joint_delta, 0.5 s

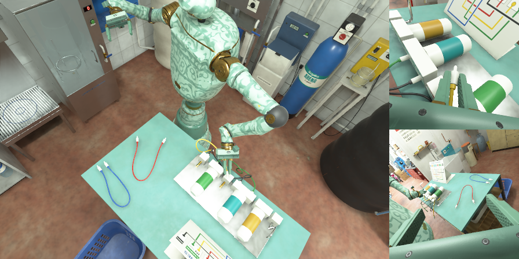R joints -9 57 36 125 -80 88 -51, 331 -286 435, 33 89 -31, 86 -41 -29, 110. L joints 16 96 -86 129 16 -96 -1, 198 570 140, 42 71 -57, 86 -50 1, 14. Torso joints 501. Base. Camera 636 741 1186, -36 -38 -85, -82 56 9

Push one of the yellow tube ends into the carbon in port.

L346444366370013543580486 B500500500
